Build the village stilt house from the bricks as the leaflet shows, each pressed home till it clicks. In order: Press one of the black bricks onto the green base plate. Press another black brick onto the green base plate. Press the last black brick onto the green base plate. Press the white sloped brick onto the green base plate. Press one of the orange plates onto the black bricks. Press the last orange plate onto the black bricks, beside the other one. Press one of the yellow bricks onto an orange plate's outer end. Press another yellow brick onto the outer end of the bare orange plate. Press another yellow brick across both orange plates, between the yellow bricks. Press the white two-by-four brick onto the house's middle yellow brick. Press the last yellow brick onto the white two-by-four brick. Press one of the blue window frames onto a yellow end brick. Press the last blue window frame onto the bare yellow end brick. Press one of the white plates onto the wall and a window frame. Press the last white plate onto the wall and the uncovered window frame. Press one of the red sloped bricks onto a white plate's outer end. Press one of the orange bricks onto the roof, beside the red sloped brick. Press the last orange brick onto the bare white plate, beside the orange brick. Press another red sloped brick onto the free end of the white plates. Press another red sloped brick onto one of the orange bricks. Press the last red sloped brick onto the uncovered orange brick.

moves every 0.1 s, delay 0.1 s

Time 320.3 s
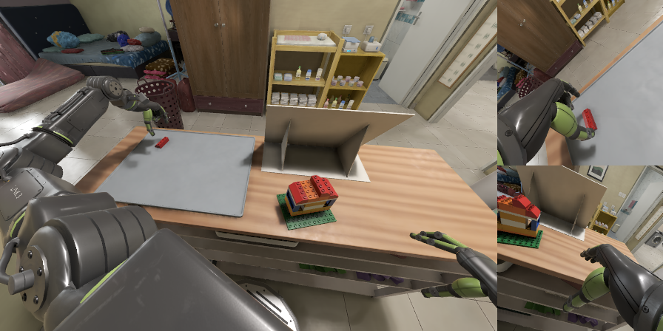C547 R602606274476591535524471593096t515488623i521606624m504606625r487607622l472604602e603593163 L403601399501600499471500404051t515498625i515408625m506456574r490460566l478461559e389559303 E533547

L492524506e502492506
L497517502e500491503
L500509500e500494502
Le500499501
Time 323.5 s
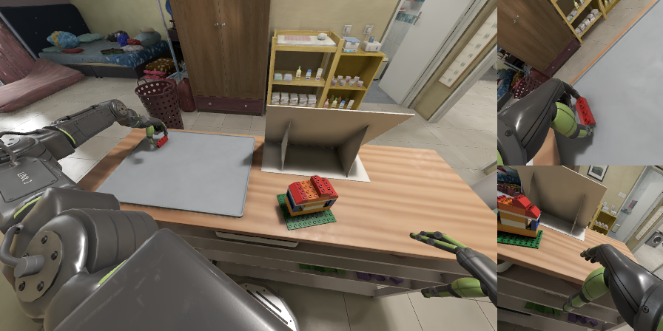C547 R602606274476591535524471593096t515488623i521606624m504606625r487607622l472604602e603593163 L400615399500600500470500405038t515491625i515419625m506456569r490460561l479460556e389557303 E533547

L531482490499495501500m500500497r500500497l500500498
L542483486499494501500
L551484483500493500500m500500497r500499497l500499498
L556484480500492499500
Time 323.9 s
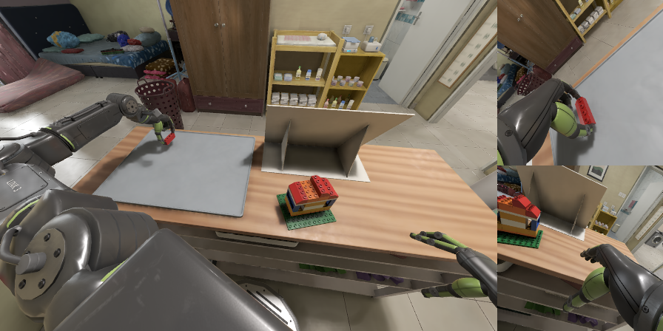C547 R602606274476591535524471593096t515488623i521606624m504606625r487607622l472604602e603593163 L417609394499600500478500402038t515491625i515419625m506456566r490460558l479460553e387557299 E533547

L558484478500492499500m500500497l500499498
L559485477500492500500m500499498r499499499
L559486476500492500500
L558486475500493499500
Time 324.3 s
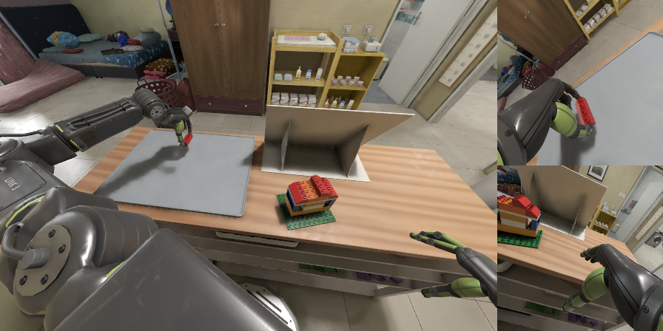C547 R602606274476591534524471593096t515488623i521606624m504606625r487607622l472604602e603593163 L442602384499600500490500401038t515491625i515419625m506456563r490458557l478459551e388555303 E533547

L557487473499493499500r500498499
L556487472499493500500
L556487472499494500500
L555487471499494499500
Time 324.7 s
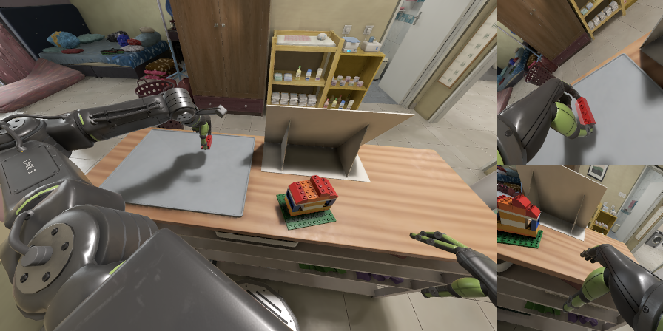C547 R602606274476591534524471593096t515488623i521606624m504606625r487607622l472604602e603593163 L466597372499600500499500400038t515491625i515419625m506455563r490457556l478458551e396549314 E533547

L555488469499495499500e536477534
L554488468500495500500e542472534
L553488467500495500500
L553489465499495500500
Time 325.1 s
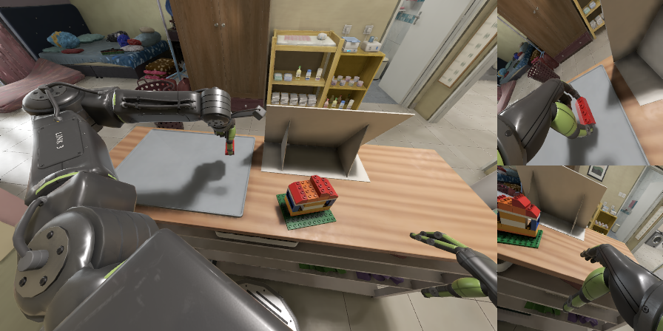C547 R602606274476591534524471593096t515488623i521606624m504606625r487607622l472604602e603593163 L487592360499600500506501400038t515491625i515419625m506455563r490457556l478458551e409541326 E533547

L552490464499496499500
L551490464500496499500e563477519
L550490463500497500500
L549490462499497500500e568480506
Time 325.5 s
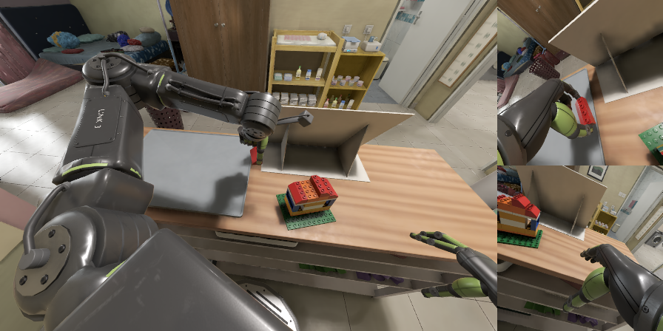C547 R602606274476591534524471593096t515488623i521606624m504606625r487607622l472604602e602593163 L512588343500600501513501401038t515491625i515419625m506455563r490457556l478458551e442529338 E533547

L549492459e568474497
L547493460500498499500e566466486
L543495462500498500500e561473482
L537497465e553482480
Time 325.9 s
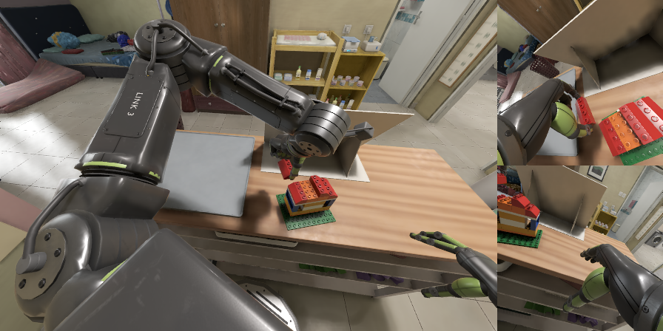C547 R602607274476591534524471593096t515488623i521606624m504606625r487607622l472604602e602593163 L532585326499600500517500401038t515491625i515419625m506455563r490457556l478458551e471517334 E533547

L528502472e540486481
L519506481500500499500e529493486
L510509490
L502509497
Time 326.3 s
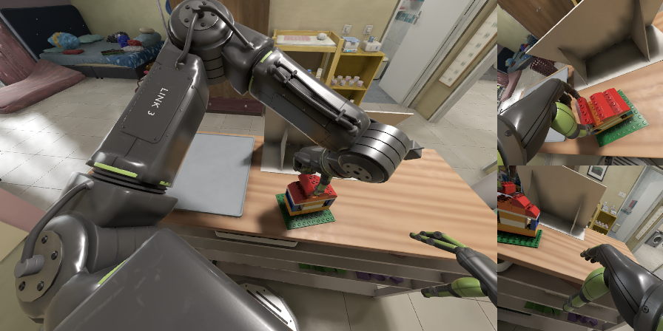C547 R602607274476591535524471593096t515488623i521606624m504606625r487607622l472604602e602593163 L542587317499600500517501402038t515491625i515419625m506455563r490457556l478458551e484514328 E533547

L499506500
hold
hold
hold
hold
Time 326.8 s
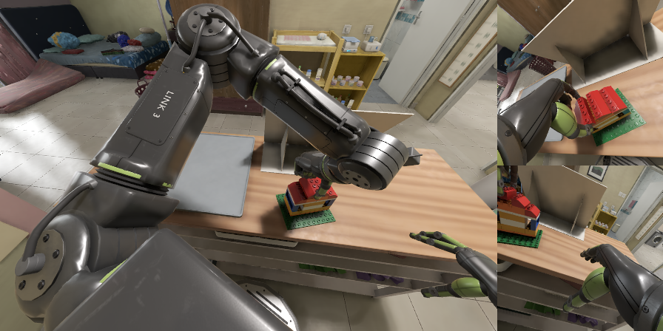C547 R602607274476591535524471593096t515488623i521606624m504606625r487607622l472604602e602593163 L542589317500600500517500401038t515491625i515419625m506455563r490457556l478458551e485515329 E533547

L498499500
L496499501
hold
hold
hold
